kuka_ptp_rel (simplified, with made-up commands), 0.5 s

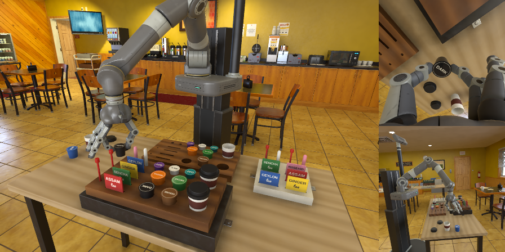R joints -39 53 -44 103 36 53 -28, 604 60 92, 1 1 -100, 96 -28 0, 38, tips 0 -32 176, 30 109 169, 0 29 178, -30 109 169. Torso joints 847. Base. Camera 1004 790 478, -70 -62 -36, -67 74 1

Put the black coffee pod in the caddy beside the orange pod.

PTP_REL {A1 -16.17, A2 -6.27, A3 -3.53, A4 11.08, A5 2.29, A6 -3.38, A7 14.51}
GRIP(23.2)
SET_ring({ring_x 0.0, ring_y -2.9, ring_z 1.9})
